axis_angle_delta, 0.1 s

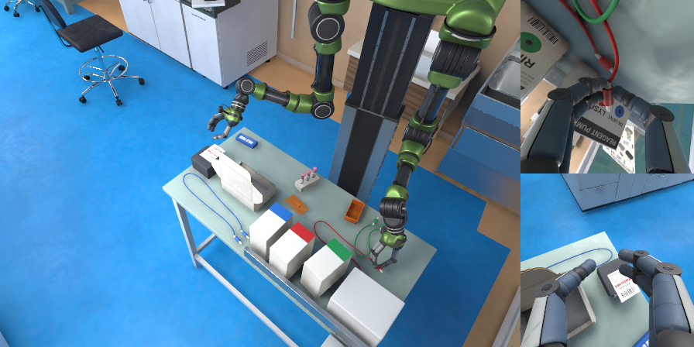R 396 -538 1144, 53 -54 -65, -58 -80 18, 30, tips 0 -24 145, 12 23 146, -12 23 146. L 497 283 929, 68 -9 -72, -30 87 -40, 7, tips 0 14 144, 12 -9 146, -12 -10 147. Base. Camera 1249 206 2206, -55 -33 -77, -51 86 0

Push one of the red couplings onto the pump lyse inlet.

right position: 0.0 0.0 0.0; gripper: 3.0; thumb: 0.0 0.0 0.0; index: 0.0 0.0 0.0; middle: 0.0 0.0 0.0
left position: -0.4 0.4 1.5; rotation: 0.11 0.80 -0.58 11.9; gripper: 0.0; thumb: 0.0 -2.5 -1.2; index: 0.0 2.0 -1.0; middle: 0.0 2.2 -1.1
